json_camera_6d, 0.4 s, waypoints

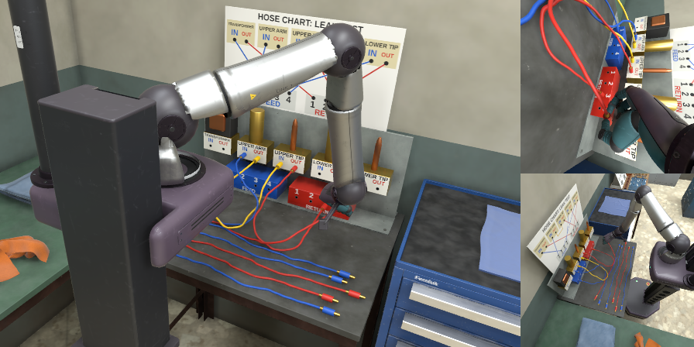R 235 105 1303, 50 47 73, -63 -37 68, 4, tips 18 33 106, 19 59 109, 6 46 63, -10 43 55, -22 42 50. Base. Camera 802, 5 -88 -47
{"arm": {"position": [0.235, 0.105, 1.303], "rotation": [-0.591, 0.798, -0.116, -0.634, -0.371, 0.678], "gripper": 0.004, "thumb": [0.018, 0.033, 0.106], "index": [0.019, 0.059, 0.109], "middle": [0.006, 0.046, 0.063], "ring": [-0.010, 0.043, 0.055], "little": [-0.022, 0.042, 0.050]}, "base": [0.000, 0.000, 0.000]}

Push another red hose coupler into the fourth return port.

{"arm": {"position": [0.231, 0.097, 1.355], "rotation": [-0.404, 0.867, -0.291, -0.868, -0.263, 0.421], "gripper": 0.000, "thumb": [0.018, 0.041, 0.102], "index": [0.020, 0.049, 0.103], "middle": [0.006, 0.046, 0.062], "ring": [-0.010, 0.042, 0.056], "little": [-0.022, 0.042, 0.050]}, "base": [0.000, 0.000, 0.000]}
